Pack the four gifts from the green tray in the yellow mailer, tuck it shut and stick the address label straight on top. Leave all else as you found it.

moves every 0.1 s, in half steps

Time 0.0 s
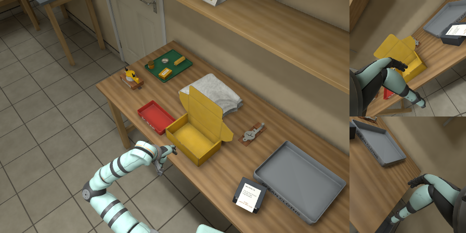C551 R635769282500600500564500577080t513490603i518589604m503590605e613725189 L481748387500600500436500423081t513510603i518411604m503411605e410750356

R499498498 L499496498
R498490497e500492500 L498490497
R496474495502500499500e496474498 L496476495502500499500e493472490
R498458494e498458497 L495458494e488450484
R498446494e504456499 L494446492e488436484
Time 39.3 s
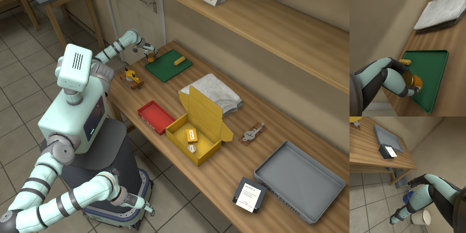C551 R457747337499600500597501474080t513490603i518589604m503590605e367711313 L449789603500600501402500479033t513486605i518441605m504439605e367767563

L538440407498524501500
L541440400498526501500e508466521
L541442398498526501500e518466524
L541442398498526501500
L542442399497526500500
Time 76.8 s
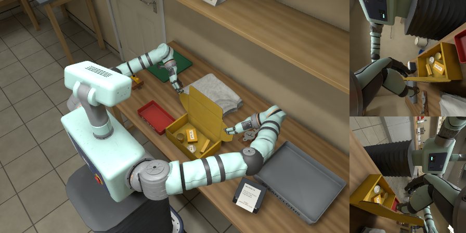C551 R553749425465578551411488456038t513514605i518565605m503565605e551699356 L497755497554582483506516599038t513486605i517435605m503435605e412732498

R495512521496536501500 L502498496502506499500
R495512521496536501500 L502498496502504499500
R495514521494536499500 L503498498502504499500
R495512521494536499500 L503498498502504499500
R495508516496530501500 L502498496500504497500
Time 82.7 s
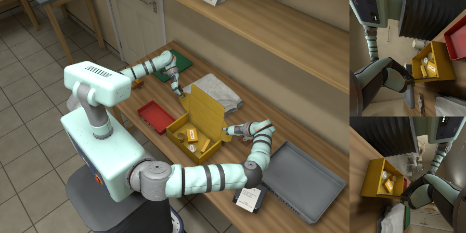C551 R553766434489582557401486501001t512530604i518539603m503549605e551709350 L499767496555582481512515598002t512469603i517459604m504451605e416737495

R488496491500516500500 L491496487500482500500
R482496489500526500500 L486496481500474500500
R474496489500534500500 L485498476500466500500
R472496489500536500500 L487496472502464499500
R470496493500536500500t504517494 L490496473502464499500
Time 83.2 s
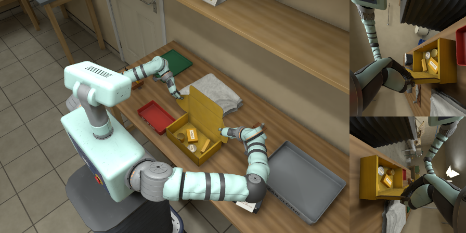C551 R548766431505582557405486528001t512530604i518539603m503549605e551707337 L496766491558582498484513598001t512469604i517460604m504452605e403743494

R470496497502536499500 L494498472500464500500
R471498501502536499500 L497498470497464500500t504483494
R471498504500536500500 L500498470499464498500
R470496507500536500500 L501498472500466500500
R471498511501536502500m500496498 L504498472500466500500
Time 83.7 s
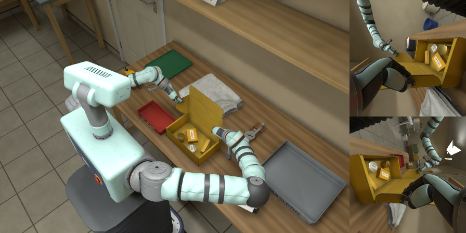C551 R542766432523582553418487556000t513530604i518539604m503546604e551701332 L495767485555582516455514588000t513468604i517458604m504453604e393749490

R470498517501536502500 L508498474500464500500
R471496519501534502500 L511498474500464500500
R479496518500534500500i498490496e478400605 L515498477499466498500
R486496518499532498500 L516498478499470498500t502486494i500511495m500502499
R489496518499526496500 L517498480502476499500
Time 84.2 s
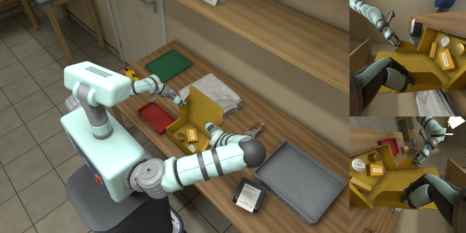C551 R536766436537582544441484579000t514531604i519541605m503545604e548678353 L499766479548582532429515569000t514467603i517457604m504455604e394755485

R488498514501516494500t501515494i498488494m500498499 L515498479502484499500
R486502508501508494500 L507502480503492498500
R479508495506502491500e504520509 L494510475508498494500
R474514485511500487500m501500500e514544489 L480518470510500490500t499486495i497509496m500501499
R468522474514500485500e518560484 L471526467514500485500
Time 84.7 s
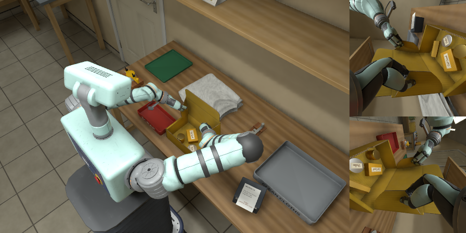C551 R531768437546577544447484583000t513531604i515542605m503544603e548680358 L499768474550577540424516563000t515468603i519457605m504456603e392761479

R465530469514500482500t501514494i501488494m500499499 L465534466515500484500
R467536469516500481500 L466540468518502484500i499512494
R467542472517500483500 L469546471518502484500
R469548475517500483500 L473552473517500483500
R475550479516498481500e496586505 L475556476517500483500i496509496
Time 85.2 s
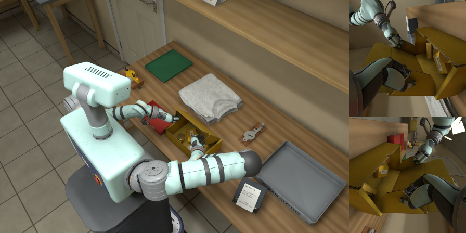C551 R522779429559561554445481581000t514531604i518541605m503543602e551701356 L490778467562560551427519566000t515468604i522458604m504456603e376769463

R480552483516498481500e492582506 L480558480518502484500
R482552486516498481500e487582502 L485560483517502485500
R487546489514500485500e487570502 L489552488513500488500t501486494i497511495m500501500
R491532494510500490500t499514495e488548501 L492538493508500491500
R494516499 L498524497505500496500
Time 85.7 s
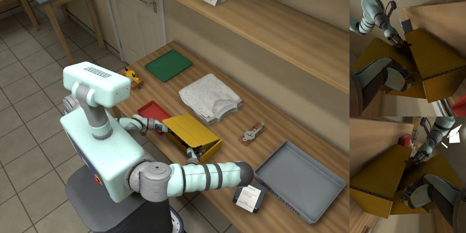C551 R519791426567543561442479578000t514531604i518541605m503543602e548721357 L486791463569543558430521568000t513467603i517456605m504456603e368771452

Lt501487495i499513494
hold
hold
R501492502498498501500t500511496i499491496 L501496502500502503500t502490496i502511495
R501488502497498502500t500504499i499497499 L502488503496502505500t501497499i501504499m500501500
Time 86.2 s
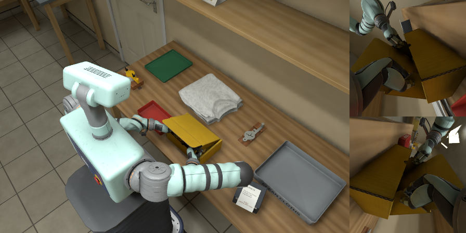C551 R519790426566544561441479578000t513530604i519541605m503543602e548721357 L487790463569544557430521569000t512468603i515457605m504456603e368771452

R500486503495500504500t500499500i500501500m500501500 L502486503496500508500t501500500i500499500m500499500
R501486504495500504500t500499500i500501500m500502500 L502486503496500508500t500501500i500498500m500498500
R502486503495500504500t500499500i500502500m500503500 L501484502496500505500t500501500i500498500m500497500
R503486500495500504500t501499500i500503500m500503501 L497482500496500505500t500502500i499497500m500497500
R502484499498500504500t501495500i500508500m500506501 L484478495t501505500i499492500m500494501
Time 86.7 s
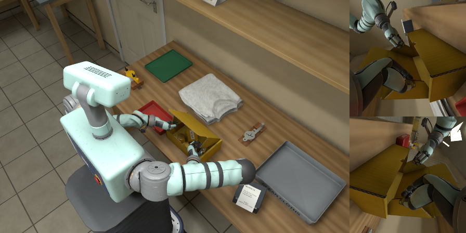C551 R519788427565548559442480579005t513527604i518544605m503546602e549716357 L487787464567549556429520568005t512471604i515454605m504454603e369770455

R496484495498500504500t500488500i500515501m500513502 L467472489498500501500t501513500i501486500m500488501
R491480484t500484500i500517501m500514502 L453470490496498501500t501520500i501484501m500483502
R485476473t500491500i499513500m500512502 L443470497491494502500t500520500i501482500m500482501
R481472471498500497500t500498500e506486491 L437470519483486500500t500518500i502481500m500481501e446480480
R481470477495500494500 L434474541473478500500t500516500i502481500m500481500
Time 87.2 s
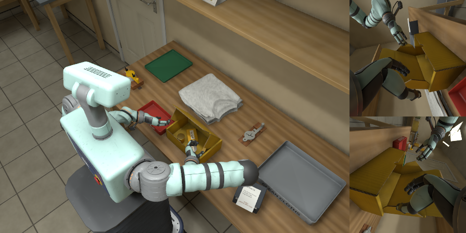C551 R516782421565550558442482580036t513514604i518563605m503562605e550712354 L472779465562557554424526559057t512497604i516427605m504427606e357765452

R481468487492502489500 L428474558463474500500t501515500i502482500m500481500
R479466495487506485500m500501500 L420472567458470501500t500511499i501488499m500486500
R477464509483506480500 L415472570457468502500i501493499
R475460521481506474500e490494550 L419472572457466502500t500503499
R470454527476506471500e484492566 L433474574457466502500e463456507
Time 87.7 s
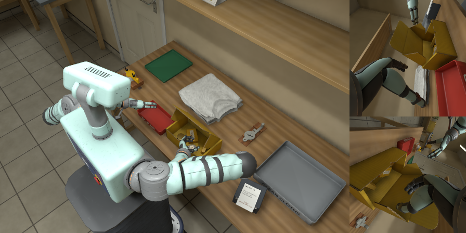C551 R511772423576545547445505583036t513515604i517563605m503564605e549710360 L450772484546578542411541521081t513510603i518412605m503411606e340751453

R464450532472502469500e477488574 L450478577456466505500e483468520
R457448532470494473500e473476577 L477486579454466509500
R451446531469488478500e469460575 L502492580454468512500
R450446530469484481500e465440573 L529498580455470513500
R450448530470478483500 L554502580456470518500
